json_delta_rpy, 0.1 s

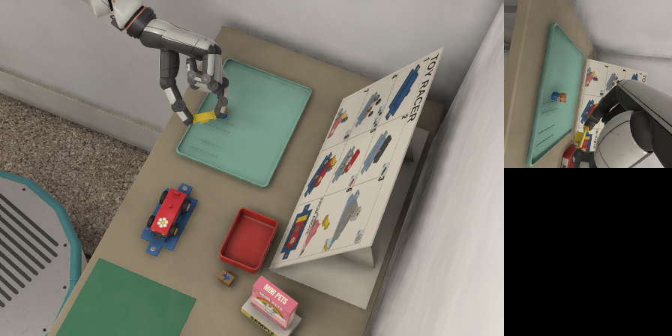R 495 -405 94, -46 -68 -57, 82 -57 1, 23, tips 22 37 176, 22 98 178, 9 64 89, -15 61 79, -31 60 72. Camera -96 -945 1328, 40 28 -88, 64 -77 5

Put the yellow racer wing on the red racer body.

{"arm": {"position": {"x": -23.7, "y": -10.3, "z": 1.8}, "rotation": {"roll": 0.0, "pitch": 0.4, "yaw": -6.2}, "grip": 0.05}}
